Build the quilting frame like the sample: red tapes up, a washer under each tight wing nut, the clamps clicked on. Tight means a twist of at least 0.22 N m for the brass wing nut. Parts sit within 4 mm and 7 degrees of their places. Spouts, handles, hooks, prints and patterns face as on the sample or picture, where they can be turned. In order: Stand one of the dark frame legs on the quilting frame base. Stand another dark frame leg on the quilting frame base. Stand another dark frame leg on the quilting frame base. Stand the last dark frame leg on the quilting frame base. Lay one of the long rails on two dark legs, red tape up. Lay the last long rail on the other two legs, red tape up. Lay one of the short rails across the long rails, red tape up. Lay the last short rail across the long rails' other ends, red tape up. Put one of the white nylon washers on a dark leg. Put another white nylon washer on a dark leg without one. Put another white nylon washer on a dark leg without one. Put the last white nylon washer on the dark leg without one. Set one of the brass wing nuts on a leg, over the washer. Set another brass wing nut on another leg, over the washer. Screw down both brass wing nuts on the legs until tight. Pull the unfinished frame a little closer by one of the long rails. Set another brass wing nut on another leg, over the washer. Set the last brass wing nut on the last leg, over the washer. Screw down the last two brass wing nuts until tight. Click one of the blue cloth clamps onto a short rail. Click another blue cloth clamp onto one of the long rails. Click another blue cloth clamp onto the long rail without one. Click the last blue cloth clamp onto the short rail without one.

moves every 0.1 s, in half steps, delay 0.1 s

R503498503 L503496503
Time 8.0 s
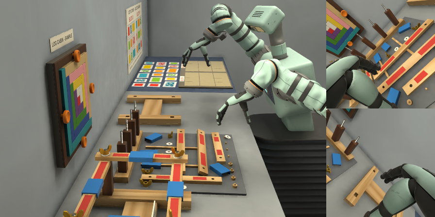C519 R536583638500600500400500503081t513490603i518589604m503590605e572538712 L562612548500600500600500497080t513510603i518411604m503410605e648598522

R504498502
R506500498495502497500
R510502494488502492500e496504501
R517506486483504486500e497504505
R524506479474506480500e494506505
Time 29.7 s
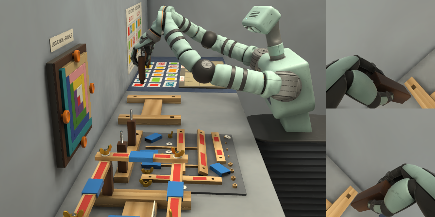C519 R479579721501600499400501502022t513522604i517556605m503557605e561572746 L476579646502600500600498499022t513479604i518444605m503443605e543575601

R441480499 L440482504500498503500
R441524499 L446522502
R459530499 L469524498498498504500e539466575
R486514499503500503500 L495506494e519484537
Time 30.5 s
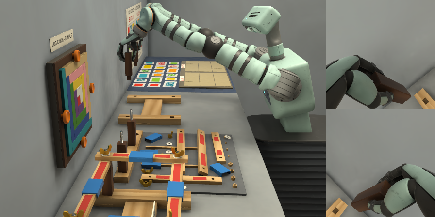C519 R466581721501600500400501502022t513522604i517556605m503557605e555568728 L464579647501600499600499500022t513479604i518444605m503443605e552562621

hold
R507500496 L507500496
hold
hold
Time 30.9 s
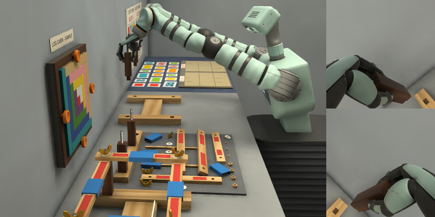C519 R466581721501600500400501502022t513522604i517556605m503557605e555569729 L464579647501600499600499500022t513479604i518444605m503443605e552562621

R507498496
hold
hold
R504520499 L506522498e468546457
R504544499 L503550497e451578434
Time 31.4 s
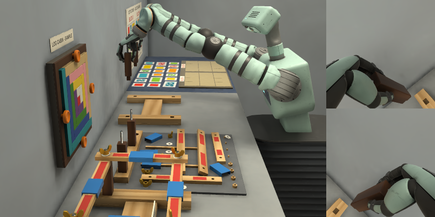C519 R466583721500600500400500502022t513522604i517556605m503557605e555570731 L464581647500600499600500500022t513479604i518444605m503443605e549566617

R499566498502500499500 L496572493500498500500
R499576498 L496582495
R501580502 L500586497500498500500
R504578502 L503584497
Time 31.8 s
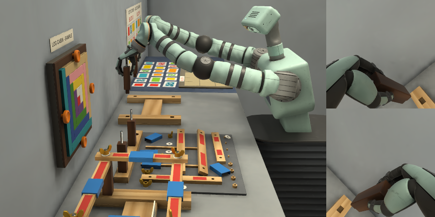C519 R465600721501600501400501502022t513522604i517556605m503557605e555581739 L462599647500600499600500502022t513479604i518444605m503443605e542583606

R506570500 L503576497
R504564499 L503568497
R503550497 L504554499
R504536499 L504540499
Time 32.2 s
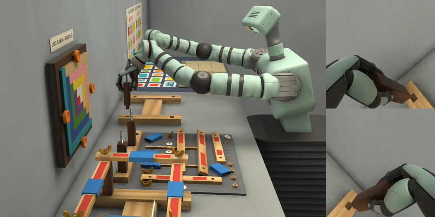C519 R465615721501600501400501502022t513522604i517556605m503557605e556590743 L462615647500600499600500502022t513479604i518444605m503443605e541594602

R504518499 L506518498500498500500
R504502499 L506502498
Re495494491
hold
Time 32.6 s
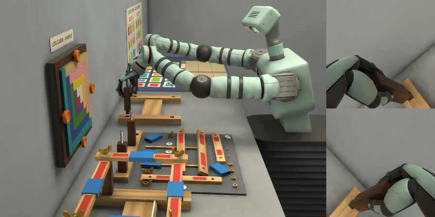C519 R465618721501600501400501502022t513522604i517556605m503557605e556591744 L462618647500600499600500503022t513479604i518444605m503443605e541596602

hold
hold
hold
R504492499
hold
